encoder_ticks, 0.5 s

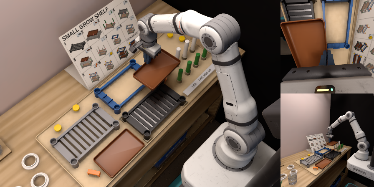R joints 5 27 101 0 52 81, 589 -49 182, 0 -1 -100, 100 7 0, 2. Torso joints 481. Base. Camera -27 625 1286, 39 -40 -83, -71 -70 0
2106,2353,3194,2043,2645,2969,2,481,0,0,2048

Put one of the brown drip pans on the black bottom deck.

2006,2335,3373,2045,2486,3092,3,481,0,0,2048
